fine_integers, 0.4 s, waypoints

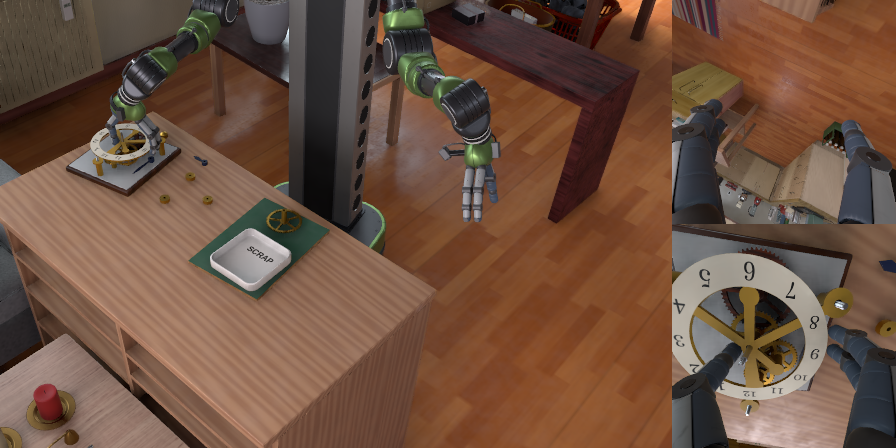R 532 -251 869, -1 1 -100, -20 98 2, 95, tips 0 -57 146, 12 56 146, -12 56 147. L 532 686 1057, 33 34 -88, -94 6 -33, 126, tips 0 75 145, 12 -74 147, -12 -74 147. Base. Camera 1766 919 2073, -68 -31 -67, -46 89 4
53185,-25134,86909,3183,-31148,-247,9549,0,-5688,14577,1152,5582,14649,-1151,5561,14661,53160,68614,105713,-18664,18701,102,12610,0,7519,14543,1152,-7410,14652,-1152,-7410,14652,0,0,0

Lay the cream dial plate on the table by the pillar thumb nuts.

53207,-25136,86905,3190,-31153,-248,7201,0,-4779,14573,1152,5032,14637,-1152,5006,14654,53163,68599,105721,-18674,18705,89,12610,0,7519,14543,1152,-7410,14652,-1151,-7410,14652,0,4,-1
